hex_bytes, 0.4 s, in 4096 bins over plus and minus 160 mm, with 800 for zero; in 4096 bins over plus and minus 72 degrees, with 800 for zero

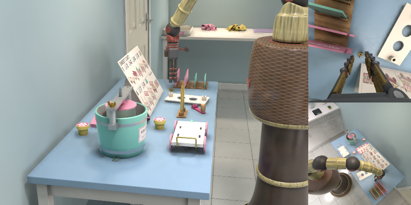R 103 582 2126, 0 100 0, 9 0 -100, 38. Base. Camera 662, 0 33 95, 100 0 0

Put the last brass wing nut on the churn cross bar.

7F0820805800800800B6D800800800
